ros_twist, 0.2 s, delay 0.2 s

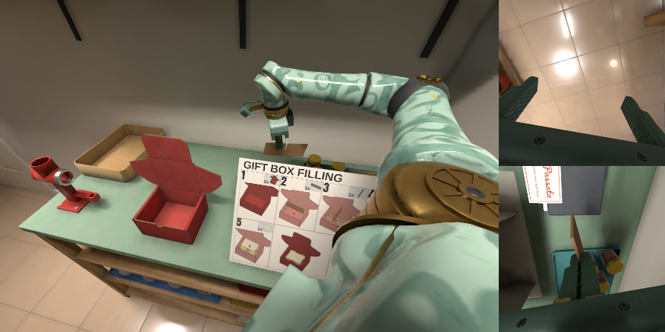R 394 -506 213, -4 -23 -97, 70 -70 14, 2. L 375 537 40, 0 0 -100, 0 100 0, 110. Base. Head -48 42. Camera 122 -62 581, 50 -55 -67, -74 -67 0

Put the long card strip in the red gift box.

right_twist: {linear: {x: 0.059, y: 0.215, z: 0.086}, angular: {x: -0.05, y: 0.04, z: 0.18}}
right_gripper: {position: 0.000}
left_twist: {linear: {x: 0.000, y: 0.000, z: 0.000}, angular: {x: 0.00, y: 0.00, z: 0.00}}
left_gripper: {position: 0.110}
cmd_vel: {linear: {x: 0.000, y: 0.000}, angular: {z: 0.00}}
head: {pan: 0.00, tilt: 0.00}
